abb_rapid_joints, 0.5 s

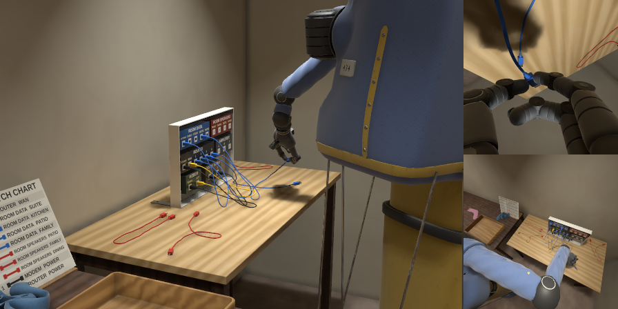R joints 84 143 -128 94 -42 -38 121, -305 -1008 965, -43 -48 -76, 22 -88 42, 0, tips 0 -30 165, 15 -3 168, -15 -25 119. Torso joints 917. Base. Camera 1081 1088 1573, -45 -86 -23, -88 47 0
MoveAbsJ [84.2,143.3,-128.0,94.5,-41.8,-38.3,121.1], vmax, fine, tool0;
g_MoveTo 0.0;
Set_thumb [0.0,-30.5,164.9];
Set_index [15.2,-3.2,168.4];
Set_middle [-15.2,-25.4,118.8];
Set_torso [916.9];
Set_base [0.0,0.0,0.0];

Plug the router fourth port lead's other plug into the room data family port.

MoveAbsJ [74.4,145.7,-127.3,110.1,-22.8,-38.4,98.6], vmax, fine, tool0;
g_MoveTo 0.5;
Set_thumb [0.0,-15.7,159.6];
Set_index [15.2,-25.0,152.0];
Set_middle [-15.2,-25.4,118.6];
